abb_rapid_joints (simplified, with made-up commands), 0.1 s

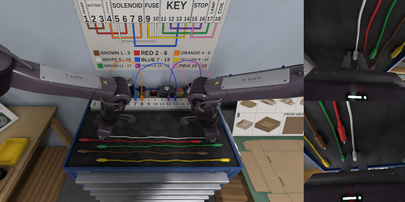R joints 106 27 -131 97 -76 2 -113, 473 -257 15, -1 -38 -93, 100 -2 0, 18. L joints 106 18 -132 93 -74 6 -111, 484 214 15, 0 38 -92, -100 1 0, 18. Torso joints 833. Base. Head 0 46. Camera 136 0 585, 70 0 -72, 0 -100 0
T_ROB_R: MoveAbsJ [106.0,27.2,-131.2,97.3,-75.5,1.6,-113.0], v10, fine, tool0;
T_ROB_R: g_MoveTo 17.5;
T_ROB_L: MoveAbsJ [106.0,18.5,-131.7,93.4,-74.2,5.8,-110.6], v10, fine, tool0;
T_ROB_L: g_MoveTo 17.9;
Set_torso [833.0];
Set_base [0.0,0.0,0.0];
Set_head [0.1,45.7];

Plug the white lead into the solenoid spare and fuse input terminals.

T_ROB_R: MoveAbsJ [105.9,27.1,-131.2,97.2,-75.4,1.5,-113.1], v20, fine, tool0;
T_ROB_R: g_MoveTo 0.0;
T_ROB_L: MoveAbsJ [105.9,18.7,-131.8,93.3,-73.6,5.6,-111.3], v20, fine, tool0;
T_ROB_L: g_MoveTo 0.0;
Set_base [0.0,-0.1,0.0];
